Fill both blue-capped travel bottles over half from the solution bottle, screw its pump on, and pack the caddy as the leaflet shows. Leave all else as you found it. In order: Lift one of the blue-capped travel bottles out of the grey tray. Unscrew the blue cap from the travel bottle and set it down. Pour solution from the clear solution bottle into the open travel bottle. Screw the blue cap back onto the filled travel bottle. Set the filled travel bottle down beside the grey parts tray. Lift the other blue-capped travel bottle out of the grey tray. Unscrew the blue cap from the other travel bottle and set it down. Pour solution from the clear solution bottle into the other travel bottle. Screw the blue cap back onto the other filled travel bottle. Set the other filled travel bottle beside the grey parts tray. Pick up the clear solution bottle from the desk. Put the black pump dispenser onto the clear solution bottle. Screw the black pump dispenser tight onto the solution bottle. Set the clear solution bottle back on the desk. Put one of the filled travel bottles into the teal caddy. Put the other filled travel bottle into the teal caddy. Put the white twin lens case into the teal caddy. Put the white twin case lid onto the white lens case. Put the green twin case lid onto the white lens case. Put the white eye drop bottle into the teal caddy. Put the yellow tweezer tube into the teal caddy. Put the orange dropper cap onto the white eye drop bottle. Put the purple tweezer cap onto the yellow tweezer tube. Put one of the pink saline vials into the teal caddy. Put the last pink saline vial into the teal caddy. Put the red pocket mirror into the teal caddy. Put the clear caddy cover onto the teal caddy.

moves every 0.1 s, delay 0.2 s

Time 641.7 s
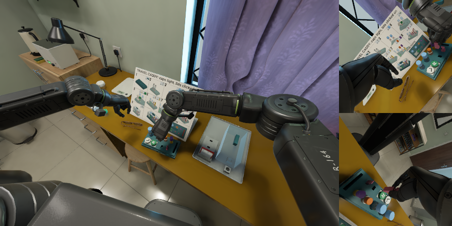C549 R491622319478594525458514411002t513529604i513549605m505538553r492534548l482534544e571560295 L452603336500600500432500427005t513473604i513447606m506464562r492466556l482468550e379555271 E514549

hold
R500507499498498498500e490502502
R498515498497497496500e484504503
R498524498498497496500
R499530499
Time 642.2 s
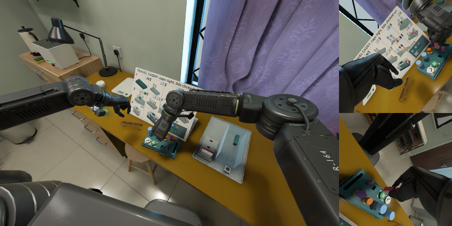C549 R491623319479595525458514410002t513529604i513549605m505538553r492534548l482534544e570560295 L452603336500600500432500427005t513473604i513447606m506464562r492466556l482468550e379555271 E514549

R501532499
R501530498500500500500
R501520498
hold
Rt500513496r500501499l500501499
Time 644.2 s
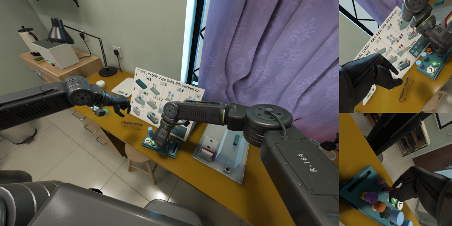C549 R491638319482596522461513409002t512529604i513550605m505538553r492536547l483533545e565568295 L452603336500600500432500427005t513473604i513447606m506464562r492466556l482468550e379555271 E514549

hold
hold
R501499499499501500500
R501500499
R501503499
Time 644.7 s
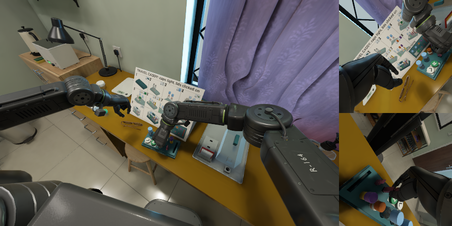C549 R491638319482596522461513409002t512529604i513550605m505538553r492536547l483533545e565568295 L452603336500600500432500427005t513473604i513447606m506464562r492466556l482468550e379555271 E514549

R500505499
R501506499
R501506499
R501506499
R500507499
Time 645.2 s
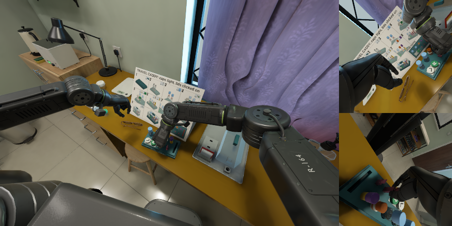C549 R491639319482596521460512409002t512529604i513550605m505538553r492536547l483533545e564570295 L452603336500600500432500427005t513473604i513447606m506464562r492466556l482468550e379555271 E514549

R500507499
R501506499
R501506499
R501506499
R501505498
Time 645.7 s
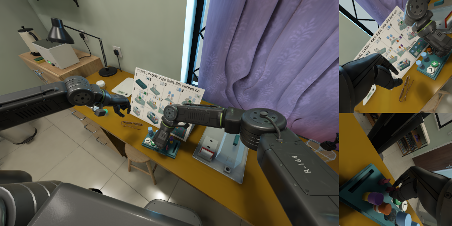C549 R491643319482596521460512409002t512529604i513550605m505538553r492536547l483533545e563572294 L452603336500600500432500427005t513473604i513447606m506464562r492466556l482468550e379555271 E514549

R501503498
hold
hold
hold
hold
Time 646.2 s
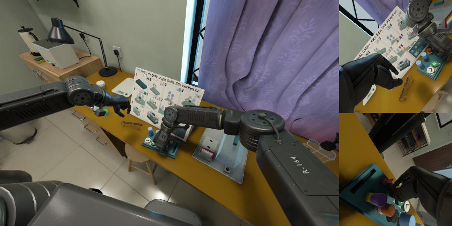C549 R491645319482596521460513409002t512529604i513549605m505538553r492536547l483533545e563573294 L452603336500600500432500427005t513473604i513447606m506464562r492466556l482468550e379555271 E514549

hold
hold
hold
hold
hold
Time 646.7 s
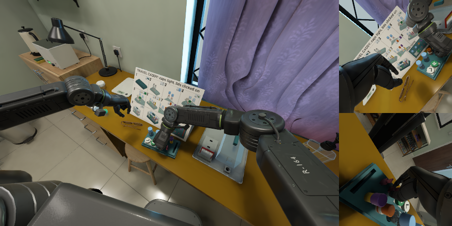C549 R491645319482596521460513409002t512529604i513549605m505538553r492536547l483533545e563573294 L452603336500600500432500427005t513473604i513447606m506464562r492466556l482468550e379555271 E514549

hold
hold
hold
hold
hold
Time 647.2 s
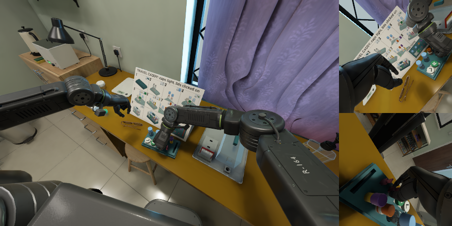C549 R491645319482596521460513409002t512529604i513549605m505538553r492536547l483533545e563573294 L452603336500600500432500427005t513473604i513447606m506464562r492466556l482468550e379555271 E514549

hold
hold
hold
hold
hold
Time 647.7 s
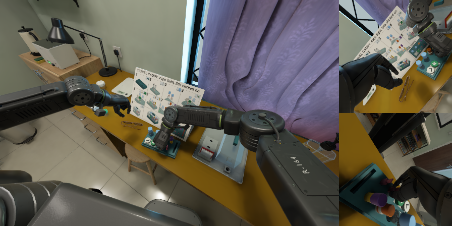C549 R491645319482596521460513409002t512529604i513549605m505538553r492536547l483533545e563573294 L452603336500600500432500427005t513473604i513447606m506464562r492466556l482468550e379555271 E514549

hold
hold
hold
hold
hold
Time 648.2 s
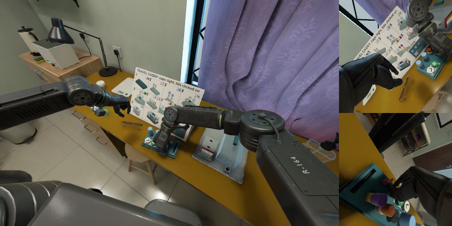C549 R491645319482596521460513409002t512529604i513549605m505538553r492536547l483533545e563573294 L452603336500600500432500427005t513473604i513447606m506464562r492466556l482468550e379555271 E514549

hold
hold
hold
hold
hold
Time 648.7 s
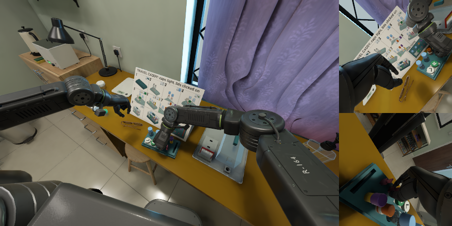C549 R491645319482596521460513409002t512529604i513549605m505538553r492536547l483533545e563573294 L452603336500600500432500427005t513473604i513447606m506464562r492466556l482468550e379555271 E514549

hold
hold
hold
hold
Lt500503501i500497501m500500503
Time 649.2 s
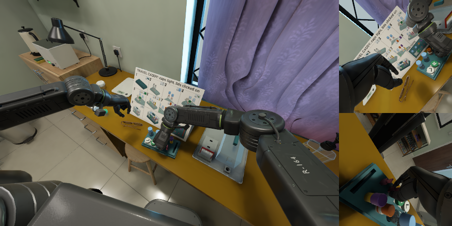C549 R491645319482596521460513409002t512529604i513549605m505538553r492536547l483533545e563573294 L452603336500600500432500427005t513473604i513447606m506464562r492466556l482468550e379555271 E514549

Lt500513502i501486502m499498515
Lt500525502i503474501m498482534
Lt500531498i506470498m498460538
Lt500525496i505478496m501451525
Li504489497m502466508
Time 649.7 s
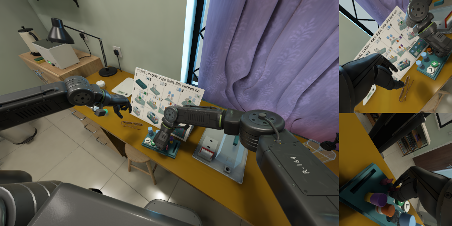C549 R491645319482596521460513409002t512529604i513549605m505538553r492536547l483533545e563573294 L452603336500600500432500427026t512486607i514433608m504461580r492466556l482468550e379555271 E514549

Lm502482500
hold
Lt500501500m500497500
hold
Rt502510497i502490497l500499501 Lt500493501i500505501m500503500
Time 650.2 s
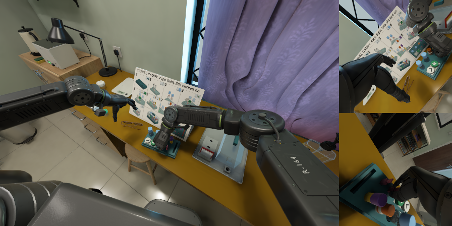C549 R491645319482596521460513409002t512529604i513549605m505538553r492536547l483533545e563573294 L452603336500600500432500427080t512510603i519411604m505411605r492466556l482468550e379555271 E514549

Rt501504499i501496499 Lt500488501i500511501m500508500
Rt500499500i500501500l500501500 Lt500488501i500515501m500512500
Rt500499500l500501499 Lt500487500i500512500m500512500
Rt500499500i499502500 Lt500487500i500512500m500512500
R500499499t500498500i500502500 Lt500487500i500512500m500512500
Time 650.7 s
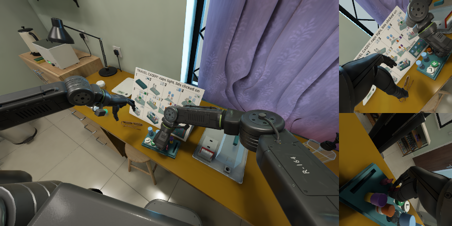C549 R491645319482596521460513409004t512528604i514550605m505538553r492536547l482532545e563573294 L452603336500600500432500427067t512500604i519422605m505418605r492466556l482468550e379555271 E514549

Rt500498500i500502500 Lt500487500i500512500m500512500
Rt500498500m500500501r500500501l501500501 Lt500489500i500511500m500512500
Rm500498503r500498503l500500501 Lt500492500i500505500m500511500
Rt501499500i500501500m500497505r500498505l500501503 Lt500497500i500504500m500505500
Rm500499504r500500504l500500503 Lt500501500i500501500m500501500
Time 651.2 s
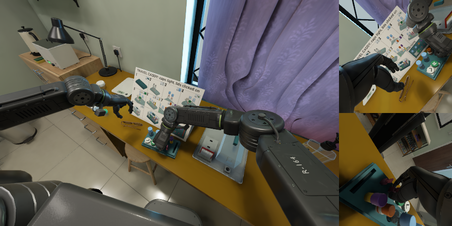C549 R491645319482596521460513409008t512525605i513553605m505538553r492536547l482533545e563573294 L452603336500600500432500427029t512481605i519441605m505437605r492466556l482468550e379555271 E514549

Rm500500503r500500502 Lt501491498i500507499m500504499r500500499
Rm500500502r500500502 Lt500499500i500501500m500502500r499500500
Ri499500500m500500502l500500501 Lt501493499i500503499m500504499
Rm500500502r500500502l500500502 Lt500503500i500497500m500500501
Rm500500502 Lt500502500
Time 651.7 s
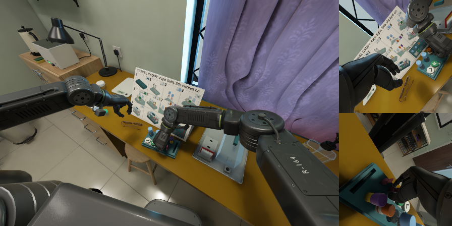C549 R491645319482596521460513409008t512524605i513554605m505536559r492534553l482533548e563573294 L452603336500600500432500427016t513474604i520447605m505445605r491466555l482468550e379555271 E514549

Rm500500503r500500501 Lr501500500
Rr500499501
R501499499m500501503 L502500499m500500499
R501487499m500501503 L513502496500499500500
R503473499500501500500m500502503 L527506491500498500500
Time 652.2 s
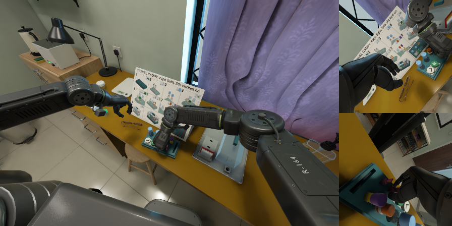C549 R491645319482596521460513409008t512524604i513555605m505535560r492534555l482533550e563573294 L452603336500600500432500427018t513476604i520445605m505445606r492466555l482468550e379555271 E514549

R517464496499511500500 L544509486500497500500
R534463493497523499500m499500500e549473493 L556512482500496500500e523485546
R551469490496534499500m500500499e565471485 L565514480500496500500e534483558
R560475488495540499500e570471476 L568515479500496500500e545485563
R564479487494543500500e570473467 L569516479500496500500e555493564
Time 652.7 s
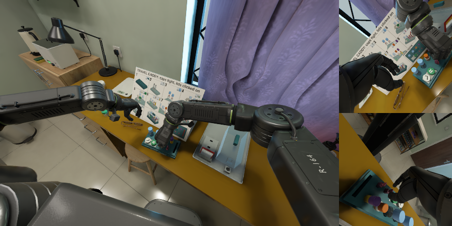C549 R496634318485596523450512414009t512524604i513554605m505537563r492533555l482533550e573566294 L465607333500600500434500425019t513476604i520445605m505445605r492466555l482468550e384552281 E514549

R564481486494544500500e568475461 L569516478500495499500e565499562
R564481486494544501500e561474455 L569516478500495499500
R564481487494544501500e557473449 L570516478500495499500
R565481487494544502500e551476444 L570516478501496499500
R565481487495544502500e545480440 L570516478500496499500e585513530
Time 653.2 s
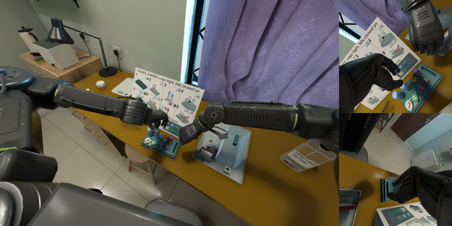C549 R523625313500598520408508461009t512524604i513554605m506537563r492533555l482533550e602554279 L494614324499600499439499420019t513476604i520444605m505445605r492466555l482468550e407549309 E514549

R564481487495544503500e540485435 L569516478500495499500e591501521
R564481487495544503500e534490432 L568516478500495499500e594490512
R564482487496543504500e529500429 L565515480501496499500e590488501
R564482488496543504500e523510427 L560514482501496500500e577500496
R564482488496544503500 L548515486e558509492
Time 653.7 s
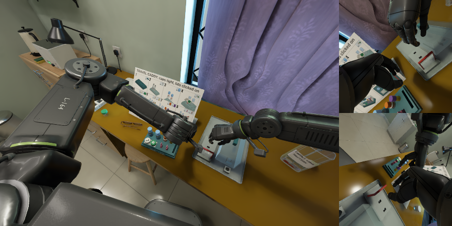C549 R552616308506599510404503527009t512524604i513554605m506537563r492533555l482533550e622545252 L525622315499600499445499416019t513476604i520444605m505445605r492466555l482468550e446551323 E514549

R565481488497544503500 L533516489500497499500
R563482488497543503500 L517512495
R560483489498541503500
R550485491498535503500
R540489492499527502500 L499500500
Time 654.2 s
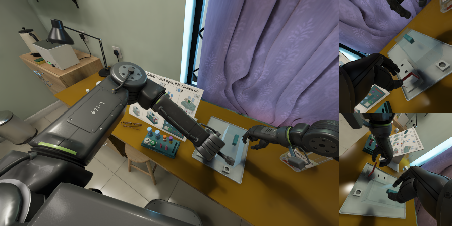C549 R580609303503600502441500581009t512524604i513554605m506537563r492533555l482533550e629551220 L545629309499600500449499414019t513476604i520444605m505445605r492466555l482468550e470554321 E514549

R525493495499516501500
hold
hold
R499499500500501499500
hold
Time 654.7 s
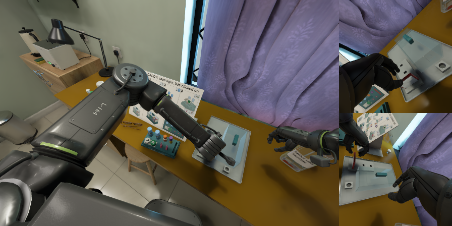C549 R596605300499600500474499597009t512524604i513554605m506537563r492533555l482533550e628555207 L545629310500600500449500414019t513476604i520444605m505445605r492466555l482468550e471554321 E514549

R499499499
hold
hold
L498500500
R498499500 L497500500
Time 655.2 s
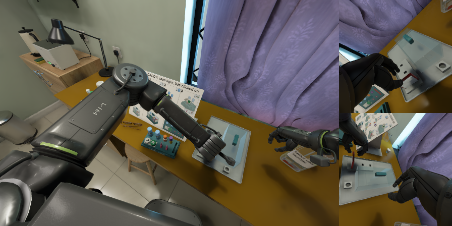C549 R596604300500600500475500597009t512524604i513554605m506537563r492533555l482533550e628555207 L545629310500600500449500414019t513476604i520444605m505445605r492466555l482468550e471554320 E514549

hold
hold
R498499499
hold
hold
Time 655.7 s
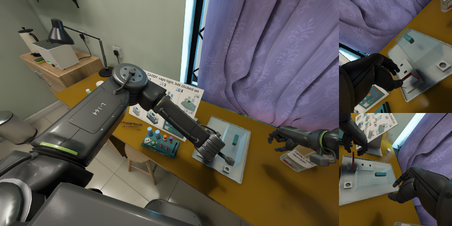C549 R596604300500600500475500597009t512524604i513554605m506537563r492533555l482533550e628555207 L545629310500600500449500414019t513476604i520444605m505445605r492466555l482468550e470554321 E514549

hold
hold
hold
L499511499
L499522499
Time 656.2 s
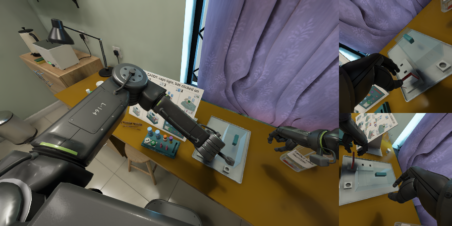C549 R596604300500600500475500597009t512524604i513554605m506537563r492533555l482533550e628555207 L545629310500600500449500414019t513476604i520444605m505445605r492466555l482468550e470554321 E514549

L499528499
L499526499
L498517499e504510498
hold
L499502499
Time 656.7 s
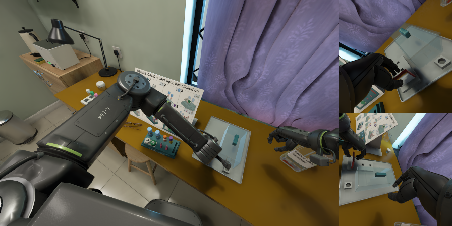C549 R596604300500600500475500597009t512524604i513554605m506537563r492533555l482533550e628555207 L545638310500600499449499414019t513476604i520444605m505445605r492466555l482468550e472560320 E514549

hold
hold
hold
Lt500497500i500503500m500504500
Li500504500
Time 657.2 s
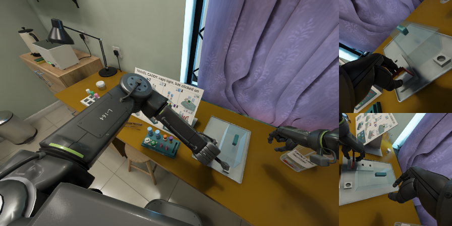C549 R596604300500600500475500597009t512524604i513554605m506537563r492533555l482533550e628555207 L545640310500600500449500414019t513476604i520444605m505445605r492466555l482468550e472561320 E514549

Lt500497500i500504500m500504500
Lt500497500i500504500m500504500
Li500504500m500504500
Lt500497500i500504500m500504500
Li500505500m500504500
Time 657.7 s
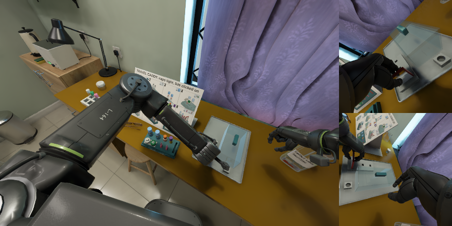C549 R596604300500600500475500597009t512524604i513554605m506537563r492533555l482533550e628555208 L545640310500600500449500414010t513473604i520449605m505450605r492466555l482468550e472561320 E514549

Lt500497500i500505500m500505500
Lt500502500i500505500m500499500
Lt500496499i500501499m500501499
Lt501490497i499503498m499503498r500500498l500499499
Lt502484494i498505497m499507497l501500498
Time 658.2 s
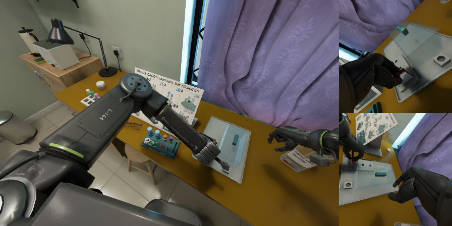C549 R596604300500600500475500597009t512524604i513554605m506537563r492533555l482533550e628555208 L545640310500600500449500414005t513472605i520455606m506454606r492466555l482468550e472561320 E514549

Lr500500497l501500498
Lt501487495i499507497l501500498
Lm500507497r499500498l501500498
Lr499500498l500500498
Lr500500498l500500498
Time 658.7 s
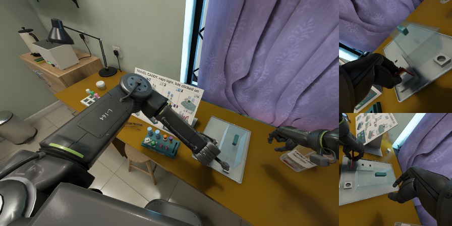C549 R596604300500600500475500597009t512524604i513554605m506537563r492533555l482533550e628555207 L545640310500600500449500414002t513469604i520454605m505454605r492466552l483467547e472561320 E514549

hold
Lr500500498l500499498
hold
Le497508500
Lr500499499l500499499e490521500
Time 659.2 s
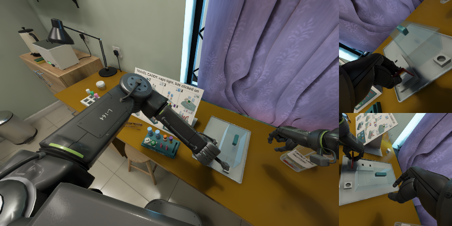C549 R596604300500600500475500597009t512524604i513554605m506537563r492533555l482533550e628555207 L545640310500600500449500414002t513470604i520455605m505455605r492466550l482467545e472561320 E514549

Le484533499
L498498500e482535498
R499498499 L498488500501501500500e488515500
R499496499 L498474500501503500500r500499499e492494503
R499496498500500499500 L490466502500513500500e481475508
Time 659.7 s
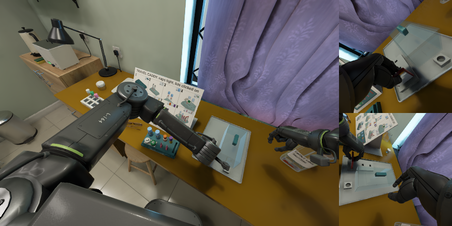C549 R596604300500600500475500597009t512524604i513554605m506537563r492533555l482533550e628555207 L545640310500600500449500414002t513470604i520455605m505455605r492465548l482465543e468570320 E514549

L478467503500525500500e461467511
L467472507500536500500e443464510
L460478508500541500500e436464505
Re500500501 L458482509499544500500e437461499
L458483508499544500500e444455494
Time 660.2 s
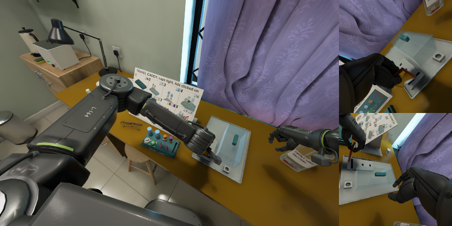C549 R596603300500600500475500597009t512524604i513554605m506537563r492533555l482533550e628555207 L537627311499600501425500434002t513470604i520455605m505454605r492465547l482465543e449558323 E514549

L460484507499542500500
L463485506499539500500
L466486508499535500500e486448487
L470487510500531499500e478476489
L472487510500528499500m499508496r499499499l500499500
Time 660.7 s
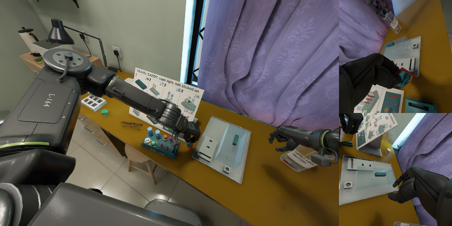C549 R596603299500600500475500597009t512524604i513554605m506537563r492533555l482533550e629555207 L522621314499600501401499487002t513470604i520455605m505454605r492465547l482465543e434542320 E514549

L474491506499527499500
L477495504499524499500
L483499502499517499500
L490500500499509500500
hold
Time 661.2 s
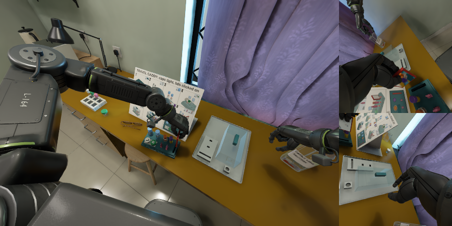C549 R596603300500600500475500597009t512524604i513554605m506537563r492533555l482533550e629555207 L509616318500600501406500533002t513470604i520455605m505455605r491464547l482464543e420544316 E514549

hold
hold
hold
hold
hold
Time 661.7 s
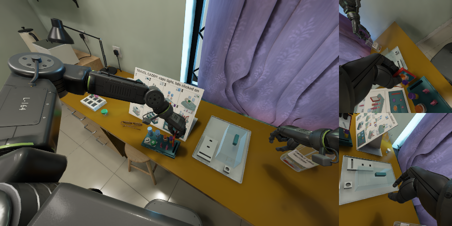C549 R596603300500600500475500597009t512524604i513554605m506537563r492533555l482533550e628555207 L508616318500600500407500538002t513470604i520455605m505455605r491464547l482464543e419545316 E514549

hold
L500508500501501498500
L499517499502501497500
L499526499502501497500e504512503
L499530499e507513504
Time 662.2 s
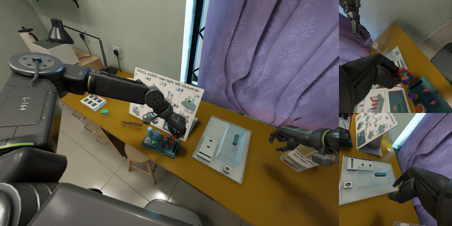C549 R596603300500600500475500597009t512524604i513554605m506537563r492533555l482533550e628555207 L508618318501600501408501538002t513470604i520455605m505455605r491464547l482464543e419547316 E514549

L499531499e507515504
L499528499
L499519499
hold
hold
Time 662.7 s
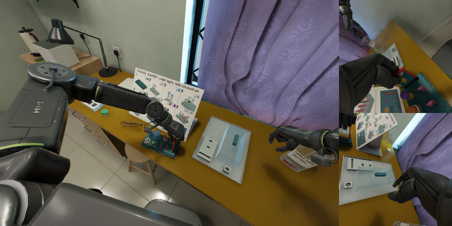C549 R596604299500600500475500597009t512524604i513554605m506537563r492533555l482533550e628555207 L508630318503600502408502539002t513470604i520455605m505455605r491464547l482464543e421552317 E514549

hold
hold
Li498507497m500508495l501501501
hold
hold
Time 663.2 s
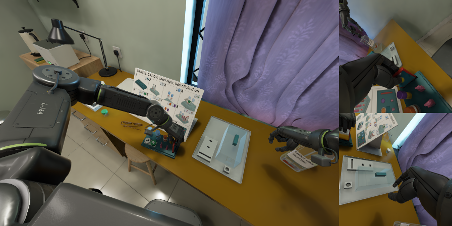C549 R596603299500600500475500597009t512524604i513554605m506537563r492533555l482533550e629555207 L508633318503600502408502539002t513470604i520455605m505455605r491464547l482464543e422554318 E514549

Lm499507496l501501501
hold
Ll501501501
hold
hold
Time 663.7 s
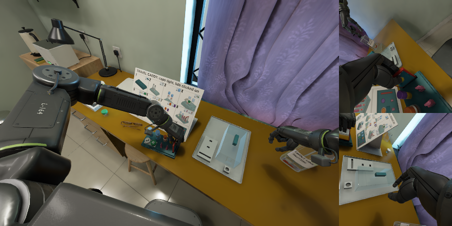C549 R596603299500600500475500597009t512524604i513554605m506537563r492533555l482533550e629555207 L508633318503600502408502539002t513470604i520455605m505455604r491464547l482466544e422554318 E514549

hold
hold
hold
hold
hold
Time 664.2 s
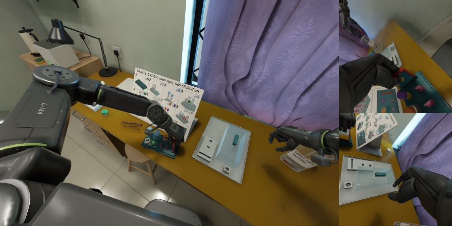C549 R596603299500600500475500597009t512524604i513554605m506537563r492533555l482533550e629555207 L508633318503600502408502539002t513470604i520455605m505455604r491464547l482467544e422554318 E514549

L499500499500500501500
L499500499500501501500
L500502499
L500504499
L499506500
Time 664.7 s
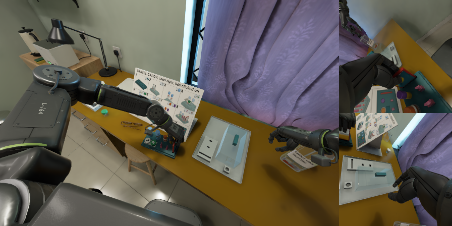C549 R596603299500600500475500597009t512524604i513554605m506537563r492533555l482533550e629555207 L508633318502600502408501539002t513470604i520455605m505455604r491464547l482467544e422554318 E514549

L499507500
L499507499
L499506499
L499506499
L499506499
